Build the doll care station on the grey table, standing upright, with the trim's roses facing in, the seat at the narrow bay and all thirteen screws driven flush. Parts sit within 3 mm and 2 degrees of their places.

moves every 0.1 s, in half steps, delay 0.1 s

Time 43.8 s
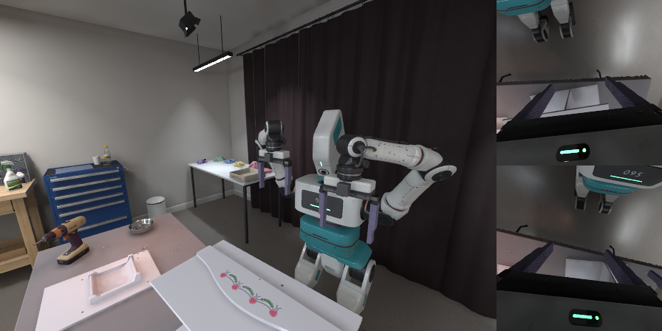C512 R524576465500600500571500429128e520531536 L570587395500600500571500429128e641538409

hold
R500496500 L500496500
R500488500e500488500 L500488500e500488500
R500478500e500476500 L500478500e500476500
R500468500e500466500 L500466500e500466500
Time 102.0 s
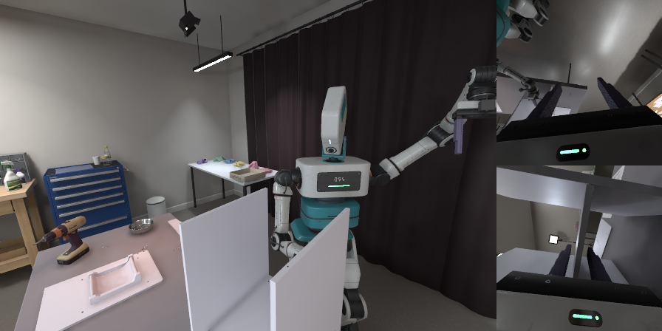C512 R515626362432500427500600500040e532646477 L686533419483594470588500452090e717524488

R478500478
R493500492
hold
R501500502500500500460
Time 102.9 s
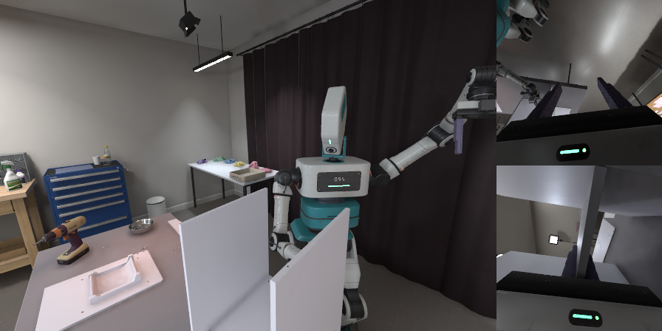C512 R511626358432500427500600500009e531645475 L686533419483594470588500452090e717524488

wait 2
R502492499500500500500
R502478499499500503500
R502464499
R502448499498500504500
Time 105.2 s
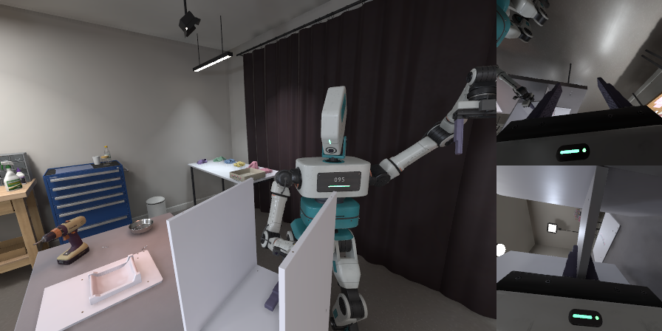C512 R505618362447503415502600503009e514644486 L686533418484594470588500452090e717524488

R464472533488478507500
R462474534489478504500
R461474533489478504500
R462474530487478505500
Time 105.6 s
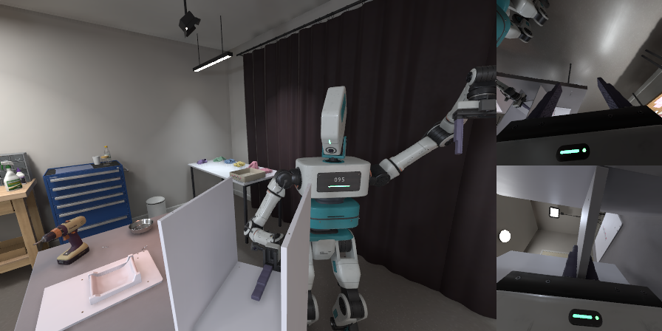C512 R497618368466503406502600502009e493635502 L686533418483594470588500452090e717524488

R462474530490478506500
R463476532491480505500
R462476530491480505500
R461476528490478503500
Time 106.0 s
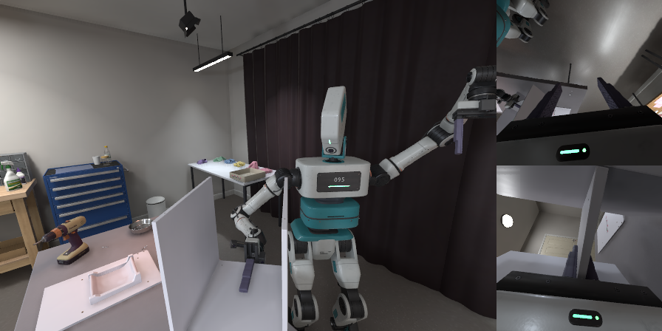C512 R490618374484502401501600502009e482624513 L686533418483594470588500452090e717524488

R458476527492480502500
R456478528491482501500
R456478528489482502500
R456478528488480500500
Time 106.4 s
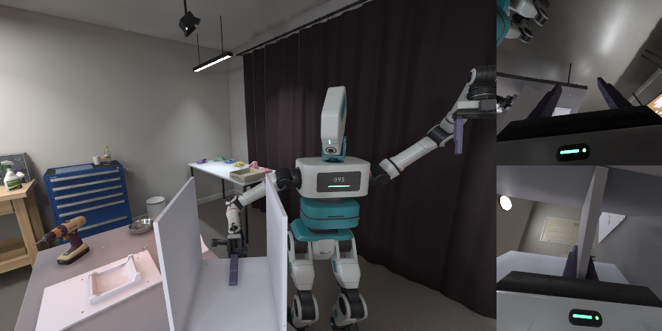C512 R483618380505502400501600502009e476613522 L686533418483594470588500452090e717524488

R455476527490480499500
R457476526492482498500
R456476524492482498500
R456476524489482497500e502512480
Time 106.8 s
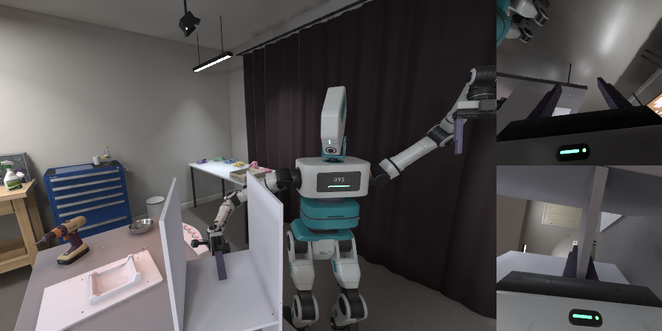C512 R475618386527502404500600502009e473608524 L686533418484594470588500452090e717524488

R456474524488482496500e501516471
R458478523488482496500e497506464
R461482521490484495500e492498460
R472492512490492495500e500508469
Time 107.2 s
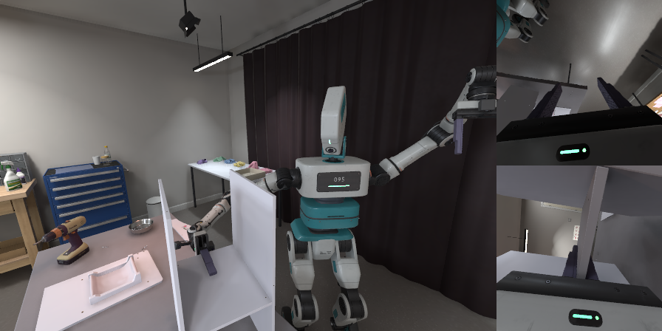C512 R465619392548502412499600502009e470604515 L686533418484594470588500452090e717524488

R485504502e506522483
R495510499e510528489
R497506499491502493500e509522488
R501498502492500495500
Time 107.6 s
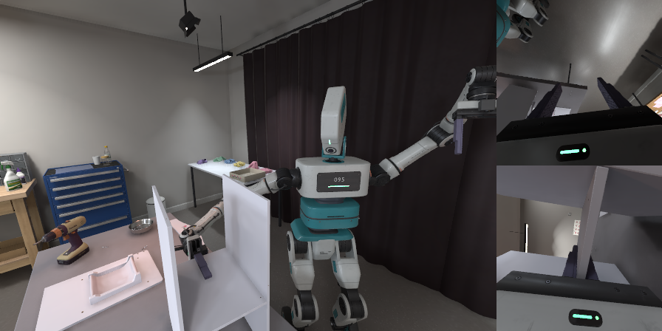C512 R463624393549502413499600502009e471607513 L686533418484594470588500452090e717524488

R501500502
R501506502497500499500
R502510499500500500500
hold
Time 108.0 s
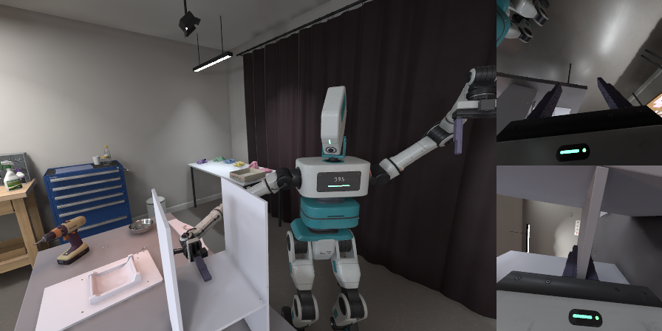C512 R462626393550500413500600500009e472608511 L686533418483594470588500452090e717524488

hold
hold
R500494500
hold
hold
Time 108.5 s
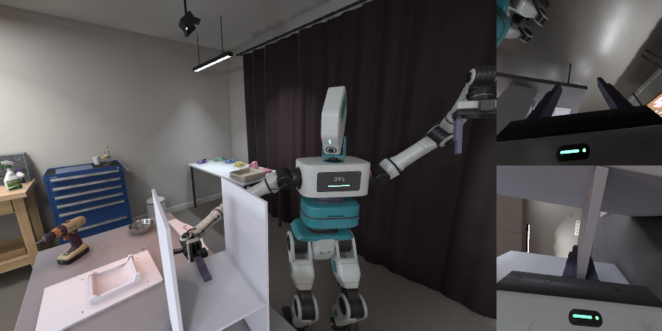C512 R462626393549500413500600500009e472608511 L686534418483594470588500452090e717524488

hold
R503490501
hold
R501492502
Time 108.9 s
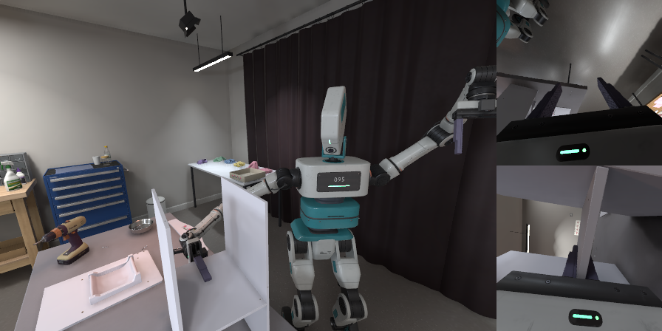C512 R462626393550500413500600500009e472608511 L686533418484594470588500452090e717524488

hold
R503490501
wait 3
R501496502500500500527
hold
hold
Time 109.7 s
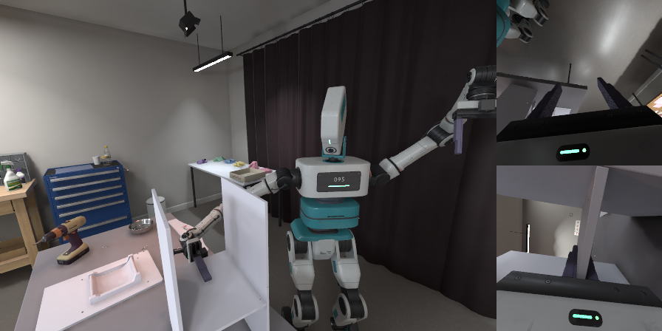C512 R462626393550500413500600500009e472608511 L686533418484594470588500452090e717524488

hold
hold
hold
hold
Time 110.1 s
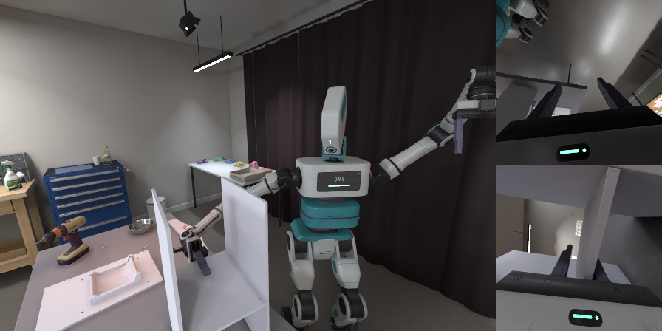C512 R463624393550500413500600499036e472608511 L687533419483594470588500452090e717524488

hold
R501504502
hold
R500502500
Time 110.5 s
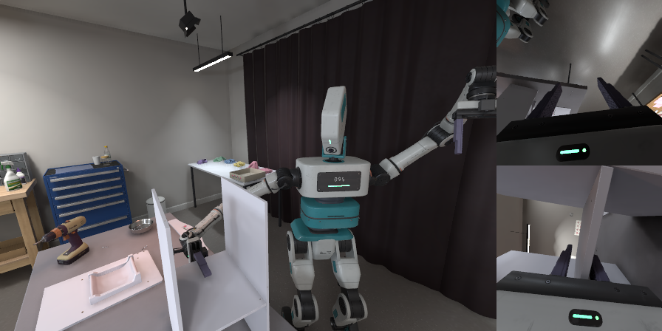C512 R463625393550500413500600500036e472608511 L686533419483594470588500452090e717524488

hold
L499500498
L499500494498498501500
L499502487497494502500
L500504481495492503500
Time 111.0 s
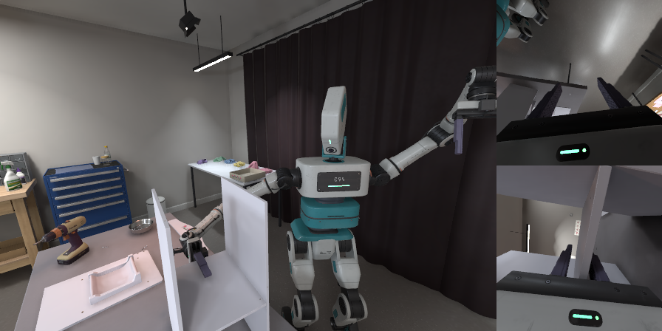C512 R463625393550500413500600500036e472608511 L686533418483594469588500453090e717524488

L501506474493490504500
L498504466490488506500
L497504460488484507500
L498504454485482509500
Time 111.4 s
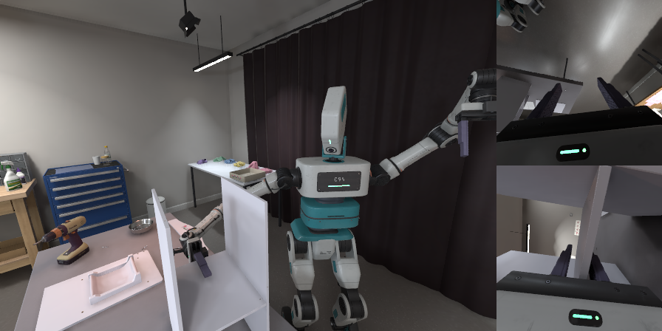C512 R463625393550500413500600500036e472608511 L686535412483591463591501460090e718525487

L497504448484482512500e514522492
L497502444482480513500e514524489
L496500439479478515500e514522492
L495496438476478519500e516524495
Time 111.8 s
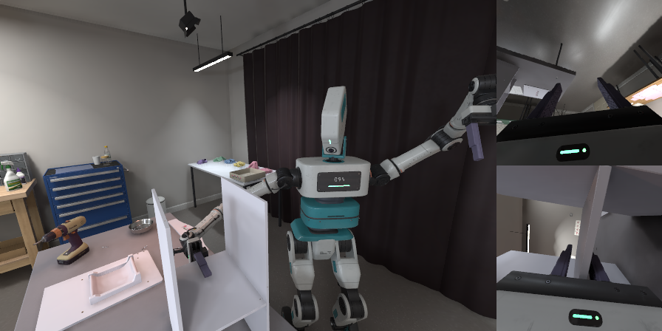C512 R463625393550500413500600500036e472608511 L685535401482585450596505473090e721529485

L494492436476478522500e517526494
L493488434472478524500e517528494
L491480435470478527500e517528497
L489474439469480530500e518532499
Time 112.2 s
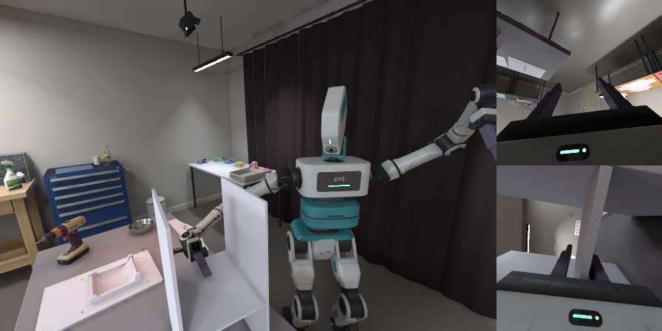C512 R463625393550500413500600500036e472608511 L684534387480571432598516488090e724534484

L487466443466482532500e521534499
L485462448465486535500e521536504
L482454457463490539500e520538502
L478448467462494541500e520542502
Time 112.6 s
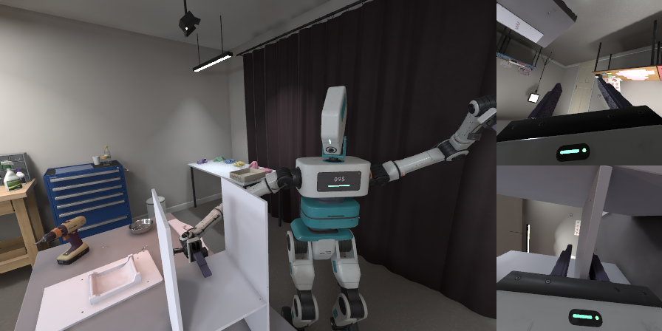C512 R463625393550500413500600500036e472608511 L681526373475542413591541494090e729543484

L477444477463500543500
L476444487465506542500
L475446497465510542500
L478452502466514541500
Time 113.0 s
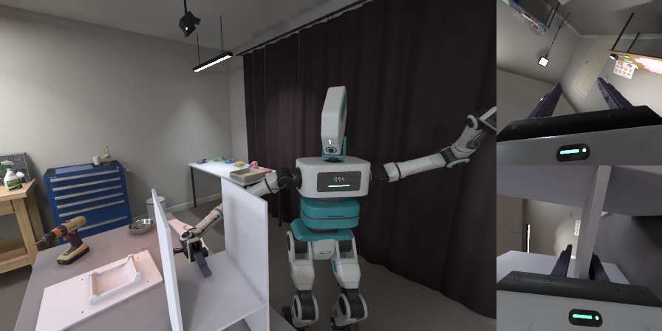C512 R463625393550500413500600500036e472608511 L676515369467512406576562482090e732549484

L483460503467518538500e513542502
L490472503469520535500e512544500
L503486501472520531500e510540501
L517498497473518528500e506538499
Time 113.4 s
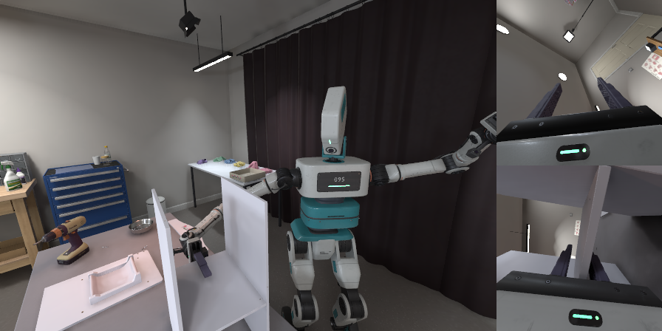C512 R463625393550500413500600500036e472608511 L672507369457479412552574457090e734558485

L532514490474514527500e505538497
L547526488475510524500
L554536493474508523500
L564544501474504523500
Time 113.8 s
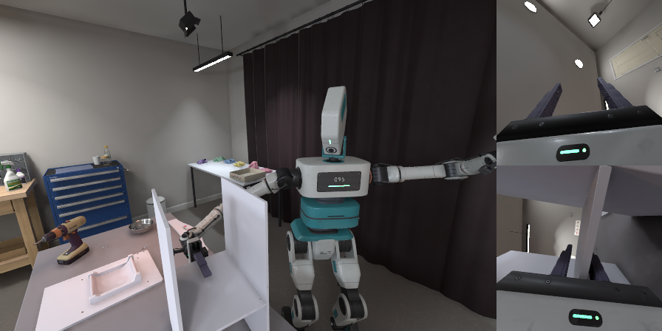C512 R463625393550500413500600500036e472608511 L679509368455454423532572438090e736566485

L571554509475502520500e505538504
Re500500500 L576562518476500519500e504540507
L579574523480498517500e503534512
L580588529485498514500e503530517
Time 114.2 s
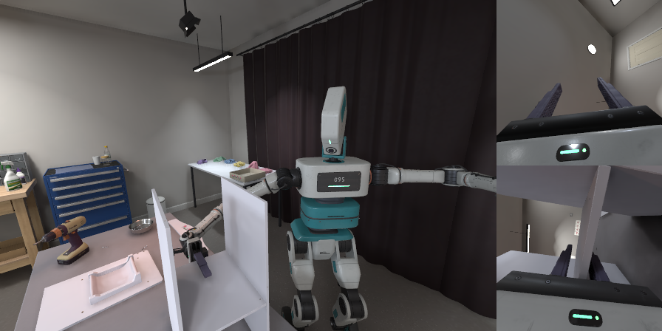C512 R463625393550500413500600500036e472608511 L696523370464432436519562424090e737575487

L580600529493498511500e503528521
L579608527499498510500e504524526
L577614528506500506500e504520526
L571620530514502503500e505514532
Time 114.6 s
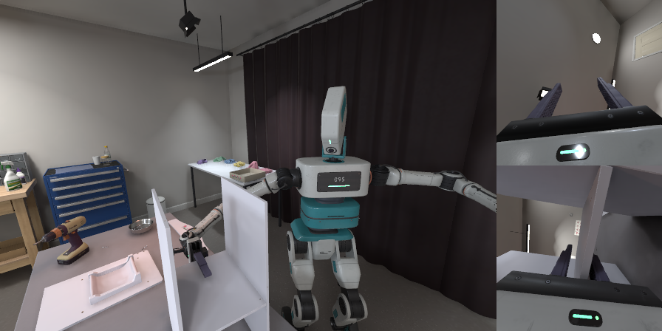C512 R463625393550500413500600500036e472608511 L712543375470427438516560421090e738579491

L569620533520502502500e505508532
L565616535522504501500e504502530
L560610541523504500500e503498528
L556604546525506499500e503494528
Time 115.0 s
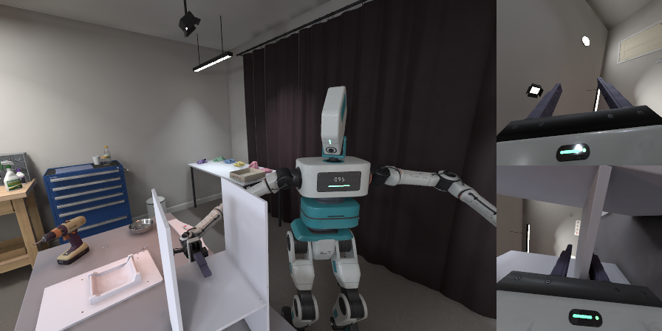C512 R463625393550500413500600500036e472608511 L727569383469435430513570430090e739581498

L549596550526506496500e502490527
L544588553524506497500
L540580555525508499500
L536572556525510499500
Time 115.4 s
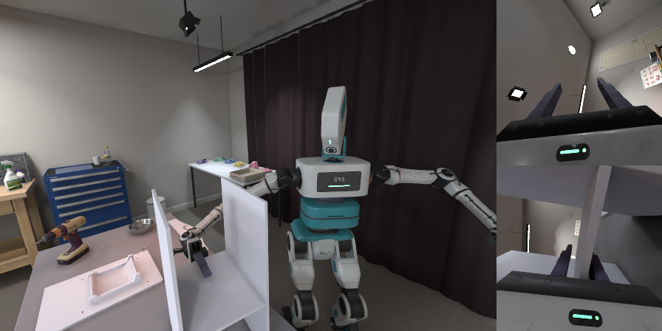C512 R463625393550500413500600500036e472608511 L738591394465450421511582444090e740579504

L529564557525510499500
L525558557525508499500
Re501500502 L524550556524508497500e501478509
L520544553524510497500e499480503
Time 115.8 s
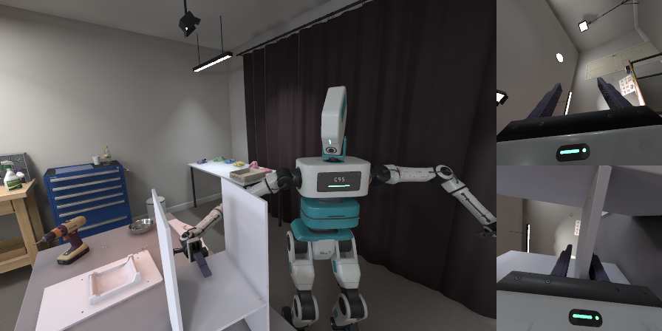C512 R463625393550500413500600500036e472608511 L746606408459468415509592462090e740575508

L518544554527512498500e499480503
L515536549523510500500e498482501
L512530544522508501500e501486497
L511526542522508501500e501486497
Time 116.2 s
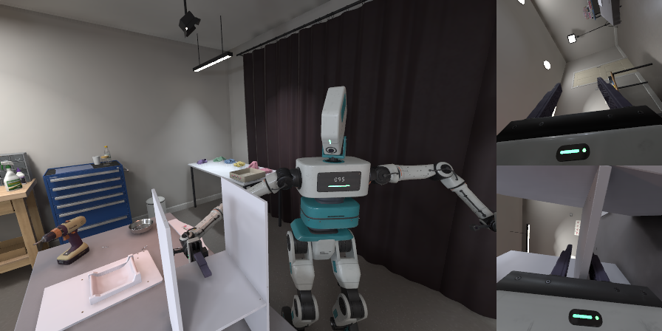C512 R463625393550500413500600500036e472608511 L749614418452483414507597477090e740572508

L508522540519508500500e499486498
L507518535518508499500e500488496
L507516531517508501500e498490497
L505512527514506501500e498488497
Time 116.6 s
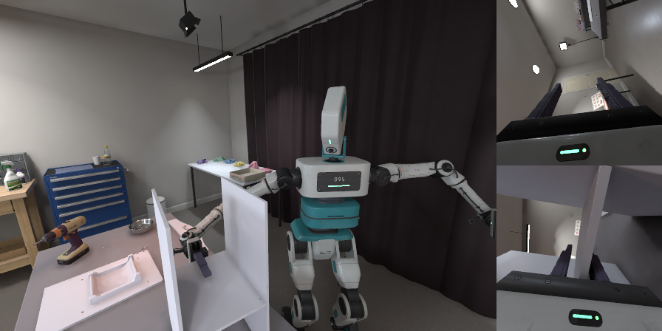C512 R463625393550500413500600500036e472608511 L751619427447496415506599491090e740568508

L503510524513506499500e500490496
L502510520512506500500e500496496
L502508515510504501500
L503506512507502500500
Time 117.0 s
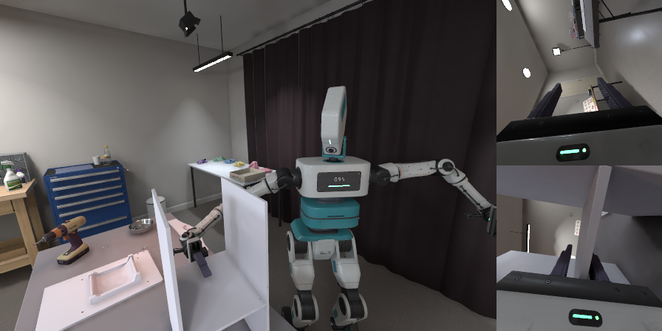C512 R463625393550500413500600500036e472608511 L752622433443505418505600502090e739566507

L501504509505502501500
L501502506
hold
hold
